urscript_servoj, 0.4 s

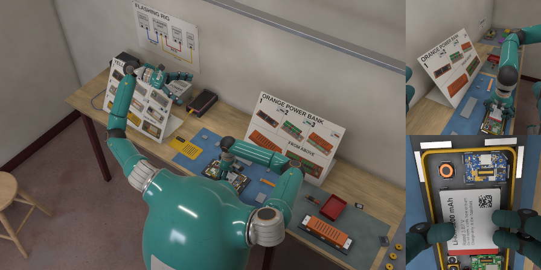R joints 83 18 -76 91 73 -87 -83, 381 72 20, 2 0 -100, -99 14 -2, 35, tips 0 -27 128, 12 25 129, -12 26 129. L joints 44 64 19 91 -54 92 -130, 439 308 422, 24 -93 -30, -97 -24 -4, 126, tips 0 75 145, 12 -74 147, -12 -74 147. Torso joints 478. Base. Camera -651 -401 1609, 57 33 -75, 47 -88 -3
servoj([1.4539, 0.3161, -1.3218, 1.5889, 1.2825, -1.5153, -1.4478]) # right
rq_move(184) # right
set_thumb([0.000, -0.027, 0.128]) # right
set_index([0.012, 0.025, 0.129]) # right
set_middle([-0.012, 0.026, 0.129]) # right
servoj([0.7659, 1.1189, 0.3349, 1.5851, -0.9479, 1.6069, -2.2683]) # left
rq_move(0) # left
set_thumb([0.000, 0.075, 0.145]) # left
set_index([0.012, -0.074, 0.147]) # left
set_middle([-0.012, -0.074, 0.147]) # left
set_torso([0.478])
set_base([0.000, 0.000, 0.0000])

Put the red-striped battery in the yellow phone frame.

servoj([1.4588, 0.3287, -1.3181, 1.6067, 1.2824, -1.5199, -1.4414]) # right
rq_move(183) # right
set_thumb([0.000, -0.025, 0.129]) # right
set_index([0.012, 0.025, 0.131]) # right
set_middle([-0.012, 0.026, 0.131]) # right
servoj([0.7699, 1.1213, 0.3360, 1.5853, -0.9468, 1.6067, -2.2666]) # left
set_base([0.000, 0.000, 0.0002])
